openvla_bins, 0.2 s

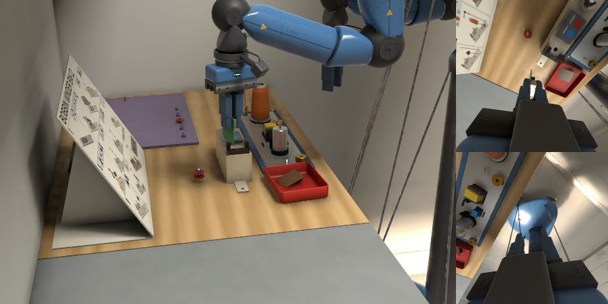R 269 -176 1674, 3 91 41, 57 -35 74, 36. L 6 -63 1342, 0 92 39, 88 -19 44, 12. Base. Camera 1480, -3 -91 -41

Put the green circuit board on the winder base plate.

128 128 128 128 128 128 99 139 112 161 128 137 131 25 128 128 128
